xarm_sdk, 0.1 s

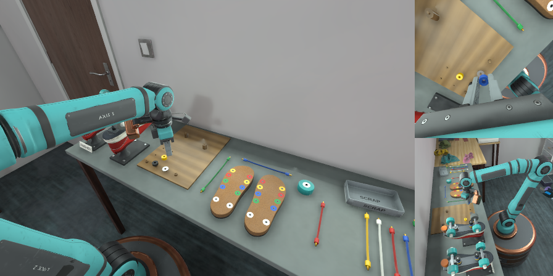R 410 -79 924, 0 0 -100, -77 -64 0, 20. Camera -88 -463 1413, 74 33 -59, 37 -93 -5
arm.set_servo_cartesian([409.8, -78.6, 923.9, -179.9, 0.3, -50.5])
arm.set_gripper_position(152)

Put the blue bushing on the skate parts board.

arm.set_servo_cartesian([397.2, -99.1, 882.1, -180.4, 0.1, -54.5])
arm.set_gripper_position(0)
